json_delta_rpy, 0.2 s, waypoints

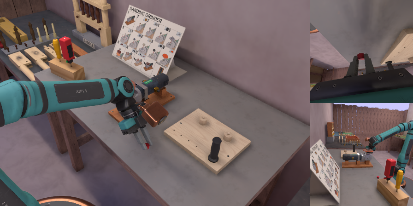R 451 145 56, 34 -50 -80, 81 59 -3, 19. Base. Camera 341 -538 810, 16 76 -63, 98 -20 0

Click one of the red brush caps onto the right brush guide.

{"arm": {"position": {"x": 19.3, "y": 28.5, "z": 31.5}, "rotation": {"roll": 14.2, "pitch": 15.7, "yaw": -3.9}, "grip": 0.09}, "base": {"forward": 0.1, "left": -0.1, "turn_left": 0.0}}
